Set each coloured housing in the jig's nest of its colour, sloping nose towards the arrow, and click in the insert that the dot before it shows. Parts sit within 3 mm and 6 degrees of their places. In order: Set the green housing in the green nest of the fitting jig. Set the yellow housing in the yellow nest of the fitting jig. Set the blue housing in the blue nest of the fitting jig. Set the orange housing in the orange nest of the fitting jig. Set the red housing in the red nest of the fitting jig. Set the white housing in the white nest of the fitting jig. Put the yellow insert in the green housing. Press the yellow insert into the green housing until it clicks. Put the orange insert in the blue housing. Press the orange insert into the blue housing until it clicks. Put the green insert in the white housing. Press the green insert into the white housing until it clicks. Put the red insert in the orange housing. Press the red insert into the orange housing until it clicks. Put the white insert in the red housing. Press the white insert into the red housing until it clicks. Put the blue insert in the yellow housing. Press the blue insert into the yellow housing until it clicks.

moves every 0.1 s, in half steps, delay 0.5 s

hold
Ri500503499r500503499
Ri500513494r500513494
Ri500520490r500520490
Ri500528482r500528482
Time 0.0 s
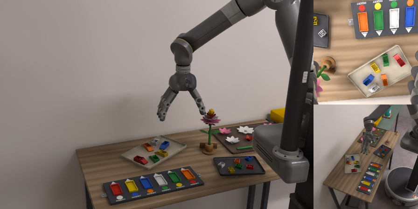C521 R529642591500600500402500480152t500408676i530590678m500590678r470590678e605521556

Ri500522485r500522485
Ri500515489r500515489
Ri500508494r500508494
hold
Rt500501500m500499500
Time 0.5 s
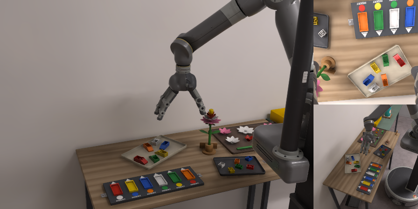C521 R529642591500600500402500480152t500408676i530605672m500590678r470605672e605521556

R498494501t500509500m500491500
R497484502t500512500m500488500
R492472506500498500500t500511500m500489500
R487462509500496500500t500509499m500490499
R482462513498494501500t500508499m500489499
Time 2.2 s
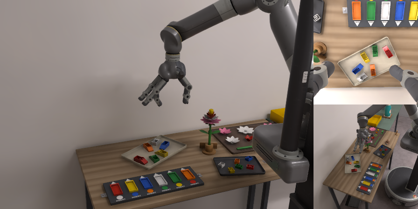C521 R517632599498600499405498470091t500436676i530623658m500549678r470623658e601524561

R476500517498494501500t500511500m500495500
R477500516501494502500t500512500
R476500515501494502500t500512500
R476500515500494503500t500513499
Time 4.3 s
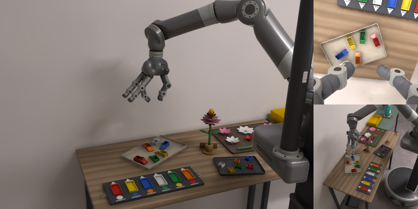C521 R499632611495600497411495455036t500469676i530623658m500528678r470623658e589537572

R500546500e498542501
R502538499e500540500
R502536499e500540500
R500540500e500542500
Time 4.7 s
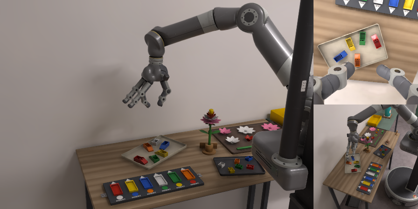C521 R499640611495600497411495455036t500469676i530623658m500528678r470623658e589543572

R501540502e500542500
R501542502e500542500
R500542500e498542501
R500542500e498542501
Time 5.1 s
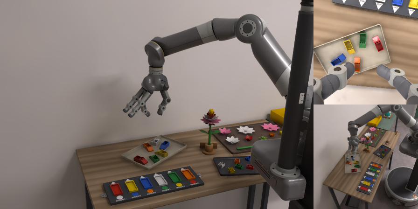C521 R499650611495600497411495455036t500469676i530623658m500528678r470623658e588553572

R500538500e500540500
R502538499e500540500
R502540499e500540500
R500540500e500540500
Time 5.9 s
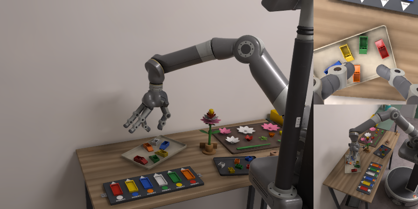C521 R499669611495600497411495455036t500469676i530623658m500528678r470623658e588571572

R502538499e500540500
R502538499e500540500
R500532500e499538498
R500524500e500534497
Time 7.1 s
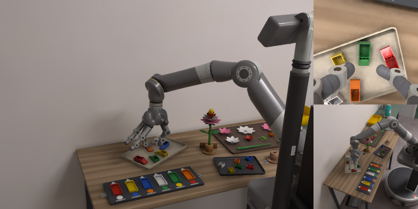C521 R499689611495600497411495455036t500469676i530623658m500528678r470623658e589594572

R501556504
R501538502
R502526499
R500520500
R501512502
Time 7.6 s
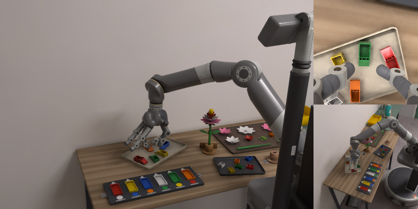C521 R499691611496600498411495455036t500469676i530623658m500528678r470623658e588595573

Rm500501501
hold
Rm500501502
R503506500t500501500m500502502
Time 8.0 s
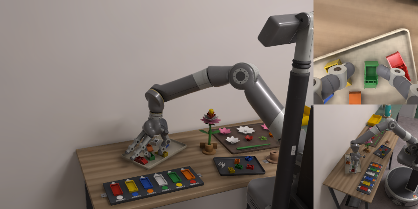C521 R499701612496600498411495455036t500469676i530623658m500528678r470623658e586598575

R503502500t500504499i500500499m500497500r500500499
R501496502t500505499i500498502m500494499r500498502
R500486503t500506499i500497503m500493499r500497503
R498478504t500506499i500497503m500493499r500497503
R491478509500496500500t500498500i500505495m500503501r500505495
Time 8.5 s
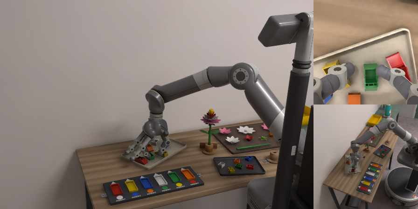C521 R499702612495600498411495455036t500469676i530623658m500528677r470623658e586598575

R482486516500494500500t500496501
R476494522500492500500t500496501i500505496r500505496
R473498524500492500500i500505496r500505496
R480500519500494500500i500505496r500505496
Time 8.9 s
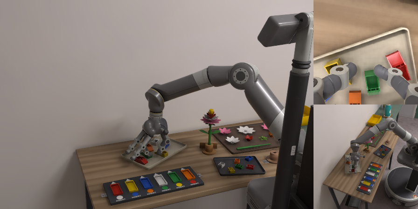C521 R499700612496600498411495455026t500474675i530620662m500523677r470620662e587597575

R488500511500496500500
R496500505
hold
R500500500
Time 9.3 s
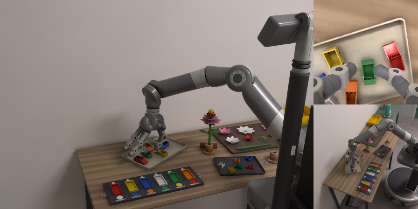C521 R495697616496600498413495451031t500472676i530621660m500526678r470621660e584600576

hold
R498498501500498500500
R493500507500492500500
R488500514500488500500
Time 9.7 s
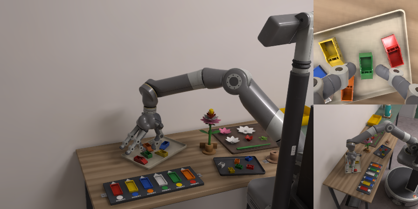C521 R492697618496600497414495449031t500472676i530624657m500526678r470624657e581604578

R487500516500488500500
R488504514500488500500
R493516507
R497528502
R500528500
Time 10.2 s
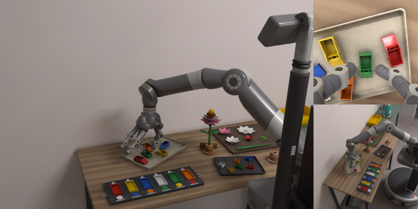C521 R492697619496600497416495446031t500472676i530625657m500526678r470625657e581605578

R500522500
R500512500
hold
hold
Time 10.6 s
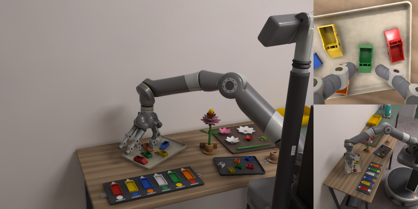C521 R489698622496600497420495440031t500472676i530625657m500526678r470625657e578609580

hold
hold
R500504500
R500508500
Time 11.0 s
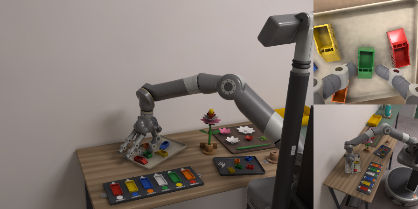C521 R489703622496600497420495440031t500472676i530625657m500526678r470625657e577611581

R501512502
R501512502
R500500500
Rt500498501
hold
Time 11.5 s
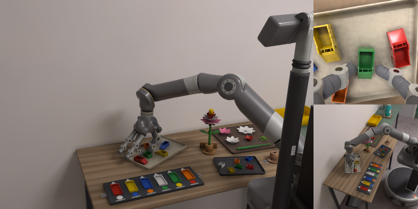C521 R489703622496600497420495440031t500472676i530625657m500526678r470625657e577611581

hold
hold
hold
R501496502t500505500m500496500
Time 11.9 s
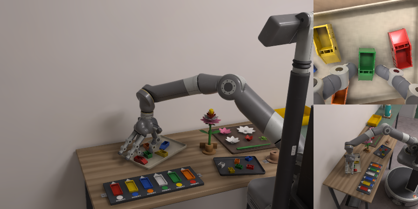C521 R489704622497600497420496440031t500472675i530625657m500526678r470625657e577611581

R503492500500498503500
Rt500505500m500496500
R500498500500500500500t500501500m500499500
Rt500503499i500498502m500496499r500498502
R500500500i500495504r500495504
Rt500503499i500494505m500495499r500494505
Ri500495504r500495504
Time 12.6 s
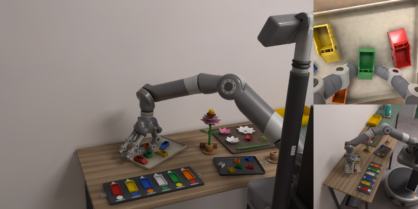C521 R489704622496600497421495439027t500474676i530625657m500524678r470625657e578610581

R500494500i500493505r500493505
R500480500
R500464497i500494504r500494504
R504452495i500496503r500496503
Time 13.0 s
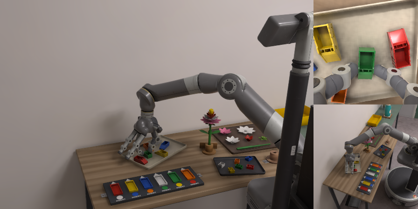C521 R489703622496600497421495439024t500476676i530623658m500523678r470623658e578610581

R511452485499502498500
R522460465499506498500
R534474441497510500500
R548488419496514498500
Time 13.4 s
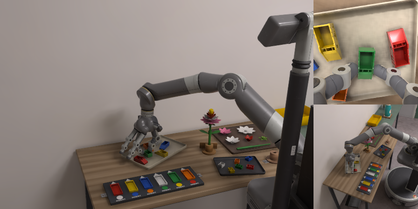C521 R489701622496600497421495439023t500476676i530615665m500522678r470615665e578610581

R559498407495516496500
R560500401495516496500
R563500399495516496500
R563504399495516496500
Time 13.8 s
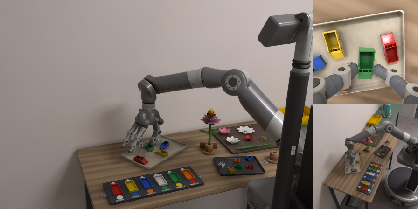C521 R492692618496600497419495441023t500476676i530611667m500522678r470611667e581603577

R558508405493514497500
R550512415493514497500
R540514435495512496500
R526512457
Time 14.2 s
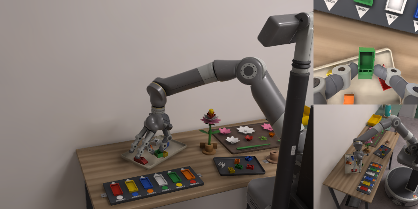C521 R504690598497600495413494451023t500476676i530611667m500522678r470611668e593589567

R514506478497502500500
hold
hold
hold
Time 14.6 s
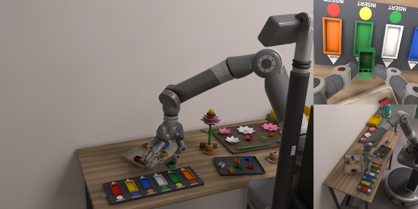C521 R517692577497600491408494462023t500476676i530611668m500522678r470611668e603579556

R500500500
R500510500
R500526497
R500532497
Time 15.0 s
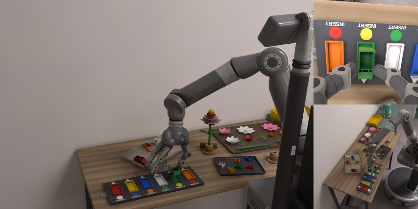C521 R521694570498599490406494465023t500476676i530611668m500522678r470611668e605577553

R502526499
R501516502500500503500
R500506503
R500500503507500503500
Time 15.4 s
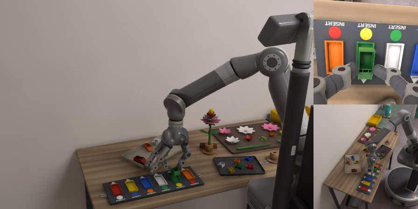C521 R520695570498599490406494465023t500476676i530611668m500522678r470611668e605578554

R500500497513500505500
R503500493513500505500
hold
R500500500503500500500
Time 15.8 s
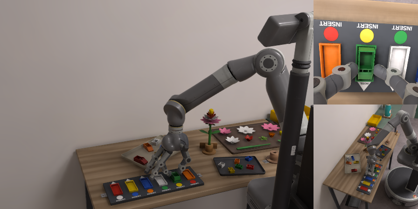C521 R520701570497599489406494465023t500476676i530611668m500522678r470611668e603579555

hold
hold
R500502500t500501500m500498500
Rt500499500m500499500
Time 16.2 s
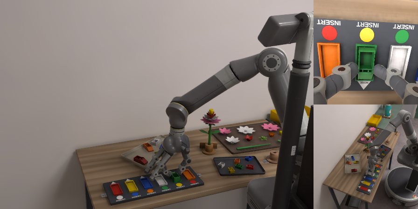C521 R521701570494600497407494465023t500476676i530611668m500522678r470611668e604577552

R500502500t500498500m500501500
Rt500497500m500503500
Rt500496500m500504500
Ri500501499r500501499
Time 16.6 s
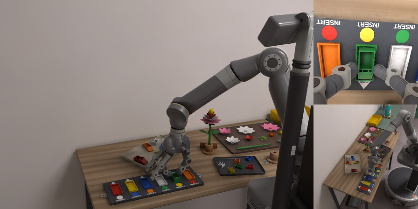C521 R521701570494600498407494465023t500476676i530611668m500522678r470611668e605577552

Ri500507495r500507495
Ri500510492m500501500r500510492
R500490500t500499500i500510492r500510492
R502480499i500507494m500501500r500507494
